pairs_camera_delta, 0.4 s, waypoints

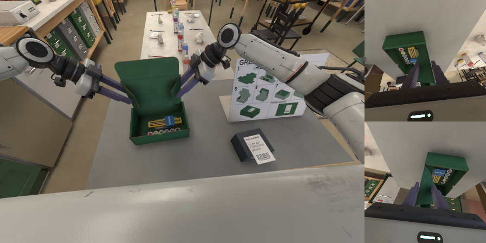R -15 -137 533, -61 45 65, 12 87 -48, 42. L -227 -106 512, 59 27 76, -23 -85 48, 43. Base. Head -5 57. Camera 549, 0 -54 -84

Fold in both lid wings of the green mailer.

R: position x=-9 y=-3 z=+8 rotation rx=-5.0 ry=-4.6 rz=-0.9 grip=-33 | L: position x=+6 y=-5 z=+9 rotation rx=-3.5 ry=+5.6 rz=+0.1 grip=-35 | base forward=+0 left=+0 turn_left=+0.0 | head pan=-0.4 tilt=-0.6
